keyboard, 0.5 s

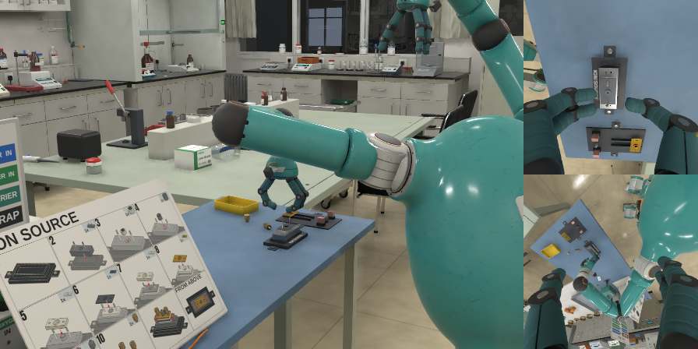R 342 60 1516, -23 97 -12, 48 1 -88, 126, tips 0 -75 146, 12 74 147, -12 74 147. L 49 481 1525, 2 100 -4, -85 3 53, 36, tips 0 27 130, 12 -26 131, -12 -26 131. Base. Camera 567, 0 24 97, 100 1 0

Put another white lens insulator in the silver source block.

L> a96 r7 s54 i1 e8 x1
